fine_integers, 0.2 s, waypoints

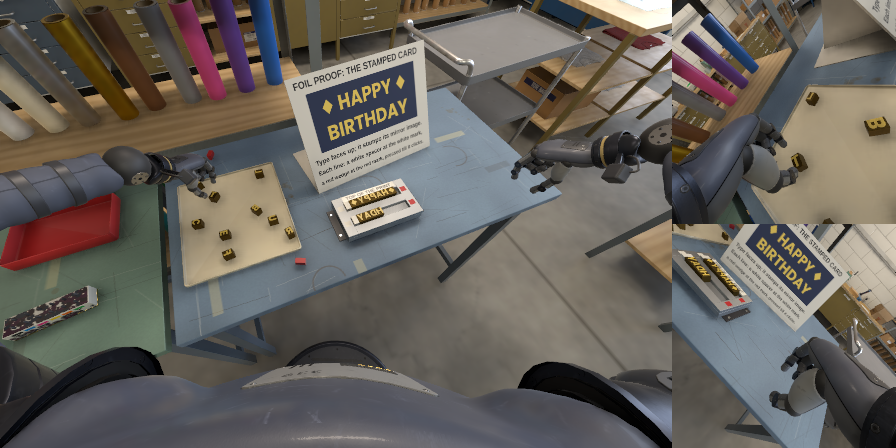R 539 -440 132, 4 3 -100, 76 64 5, 21, tips 15 22 125, 15 72 126, 7 43 74, -10 40 66, -21 39 59. L 559 366 59, 5 -1 -100, -98 21 -5, 21, tips 15 -22 124, 15 -72 126, 6 -43 74, -10 -40 66, -21 -39 59. Base. Camera 118 2 599, 52 2 -85, 3 -100 0
53946,-44035,13203,13131,28283,670,2098,1534,2187,12463,1494,7227,12551,655,4343,7372,-972,4005,6626,-2134,3937,5911,55876,36629,5885,-19527,24195,-682,2072,1476,-2191,12421,1490,-7197,12561,642,-4330,7407,-991,-3999,6584,-2111,-3880,5943,0,0,0

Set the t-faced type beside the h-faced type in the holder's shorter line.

53958,-44056,13188,13132,28284,673,2112,1527,2206,12461,1483,7199,12550,652,4353,7393,-975,4011,6640,-2133,3970,5909,55834,36612,5481,-19528,24193,-671,2066,1465,-2150,12456,1561,-7146,12557,638,-4343,7432,-996,-3989,6577,-2084,-3885,5954,0,0,-4
